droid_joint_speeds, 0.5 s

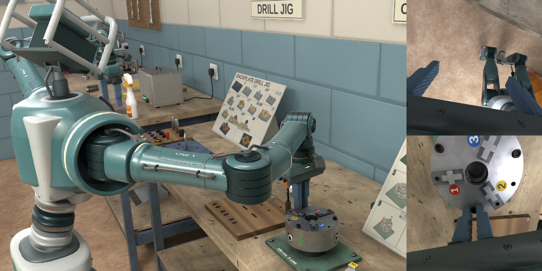R joints 85 62 -83 93 -93 92 -57, 483 -354 109, 1 0 -100, -100 3 -1, 9. L joints 16 123 14 126 -46 93 -143, 270 318 311, 0 0 -100, 0 -100 0, 110. Torso joints 392. Base. Camera -233 -1080 628, 50 81 -31, 84 -54 -7

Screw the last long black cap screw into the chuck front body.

[-0.04, 0.00, 0.04, 0.00, -0.01, 0.00, 2.24, 1.00, 0.00, -0.01, -0.01, 0.01, -0.01, -0.01, 0.00, 0.00, 0.004, 0.000, 0.000, 0.000]
